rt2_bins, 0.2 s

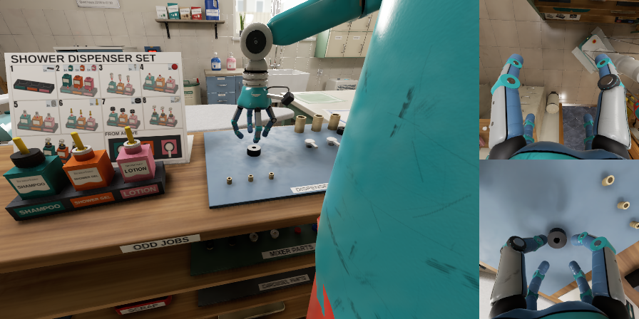R 347 -505 73, 0 0 -100, 75 66 0, 51, tips 0 -33 123, 32 0 123, 0 32 123, -32 0 123. L 435 285 323, 0 0 -100, 0 -100 0, 126, tips 0 73 123, 73 0 123, 0 -73 123, -73 0 123. Base. Head -58 31. Camera 123 -77 280, 45 -73 -52, -85 -53 0

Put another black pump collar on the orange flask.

0 126 125 123 128 128 133 151 128 128 128 128 128 128 128 128 128 128 128 128 128 128 128 128 128 128 0 128 128 128 128 128 128 128 128 128 128 128 128 128 128 128 128 128
